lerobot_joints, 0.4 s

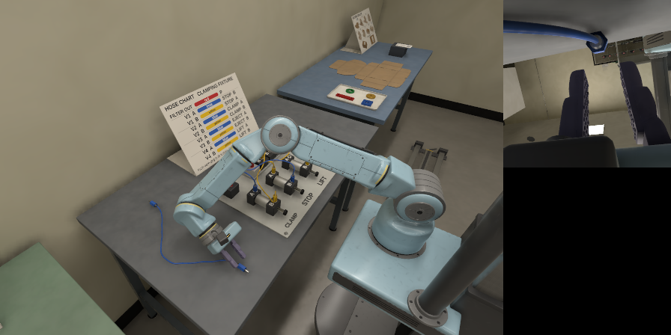R joints -17 67 36 77 -27 100 15, 405 370 38, -81 2 -58, -3 -100 1, 26. Torso joints 511. Base. Camera 111 682 747, 46 -61 -64, -81 -59 -1
{"j1.pos": -17.1, "j2.pos": 66.8, "j3.pos": 36.0, "j4.pos": 76.6, "j5.pos": -26.9, "j6.pos": 100.4, "j7.pos": 14.9, "grip.pos": 35, "t1.pos": 510.9, "forward.pos": 0.0, "left.pos": 0.0, "turn_left.pos": 0.0}

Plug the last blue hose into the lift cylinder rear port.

{"j1.pos": -17.0, "j2.pos": 70.0, "j3.pos": 35.9, "j4.pos": 75.8, "j5.pos": -26.7, "j6.pos": 101.1, "j7.pos": 13.3, "grip.pos": 35, "t1.pos": 511.0, "forward.pos": 0.0, "left.pos": 0.1, "turn_left.pos": 0.0}
